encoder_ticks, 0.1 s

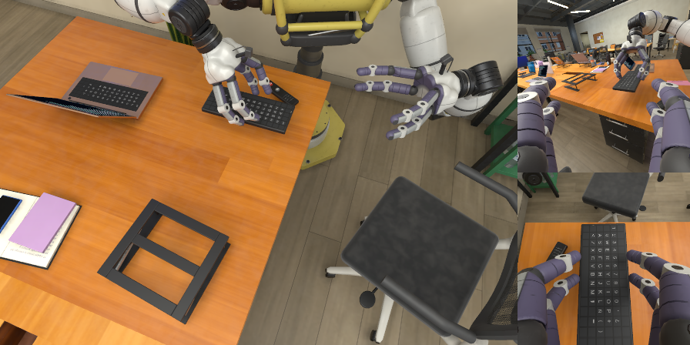R joints -24 113 45 126 126 -59 70, 556 -310 138, 21 50 -84, 92 -39 0, 98, tips 29 -62 235, 29 62 235, -29 72 235, -29 -71 235. L joints 42 20 -10 117 -86 72 -124, 655 58 231, 15 -99 -7, -98 -13 -17, 202, tips 29 117 235, 29 -117 234, -29 -117 234, -29 117 234. Torso joints 353. Camera 1319 -343 977, -51 3 -86, 6 100 0
1775,3328,2555,3486,3482,1377,2845,98,29,-62,235,29,62,235,-29,72,235,-29,-71,235,2528,2275,1934,3382,1070,2871,636,202,29,117,235,29,-117,234,-29,-117,234,-29,117,234,353

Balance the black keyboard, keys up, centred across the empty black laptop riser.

1777,3328,2555,3486,3481,1376,2846,98,29,-62,235,29,62,235,-29,35,230,-29,-35,230,2528,2275,1934,3382,1070,2872,636,202,29,117,235,29,-117,234,-29,-117,234,-29,117,234,353
